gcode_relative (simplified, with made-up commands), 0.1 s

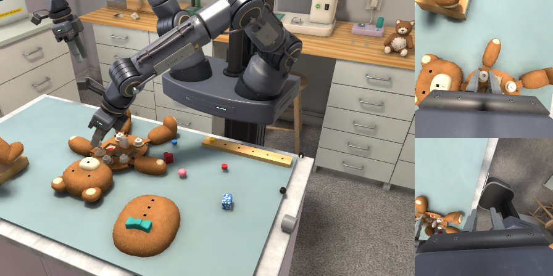R 381 -357 185, -12 23 -97, -87 -50 0, 28. L 596 -87 79, 15 -48 -86, -96 -30 0, 19. Base. Camera 1127 583 625, -71 -43 -56, -52 85 0

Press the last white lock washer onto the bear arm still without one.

T2 G91 G1 X-0.2 Y1.1 Z0.0 A0.0 B0.0 C0.0 S0.0
